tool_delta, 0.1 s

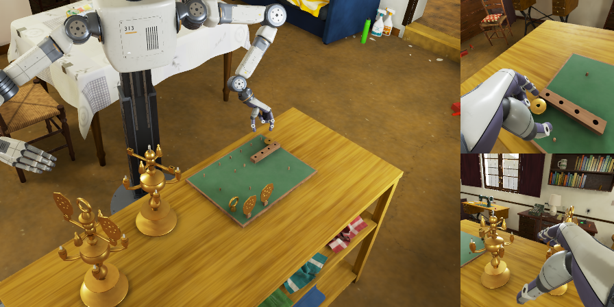R -533 978 1046, 65 72 24, 70 -44 -56, 96, tips 15 -12 123, 21 106 124, 4 106 125, -13 107 122, -28 104 102. L 193 1237 1560, 7 89 -46, -99 0 -15, 36, tips 15 -11 125, 15 -82 126, 7 -44 74, -10 -40 66, -22 -39 59. Base. Camera 2156, 3 66 75, 100 -4 0

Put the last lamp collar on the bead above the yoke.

R500500500 L488488506502500496499t500500500i500500500m500500499r500500500l500500500 B500500500
